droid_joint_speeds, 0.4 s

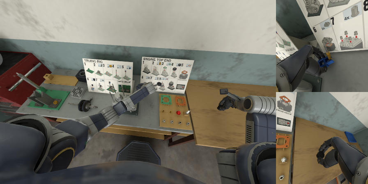R joints 97 44 -72 111 30 -85 27, 402 -467 223, 0 0 -100, 82 -57 0, 21, tips 13 27 124, 23 63 125, 6 64 125, -10 43 56, -22 42 51. L joints -13 39 -39 53 -14 -77 80, 577 18 44, 0 0 -100, -86 -51 0, 28, tips 15 -24 124, 24 -67 126, 6 -68 125, -9 -41 58, -21 -40 52. Torso joints 660. Base. Camera 105 6 730, 56 6 -82, 11 -99 0

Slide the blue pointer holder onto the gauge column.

[-0.49, 0.54, 0.41, -0.11, 0.53, -0.24, 0.02, 0.93, 0.004, -0.002, 0.002, 0.000, 0.000, 0.000, 0.000, 0.000, 0.000, 0.000, 0.000, 0.000, 0.000, 0.000, 0.000, 0.35, -0.09, -0.06, 0.78, 0.16, -0.26, -0.75, 0.86, 0.000, 0.000, 0.000, 0.000, 0.000, 0.000, 0.000, 0.000, 0.000, -0.001, -0.003, -0.002, -0.001, -0.002, -0.002, -0.002, 0.000, 0.000, 0.000]
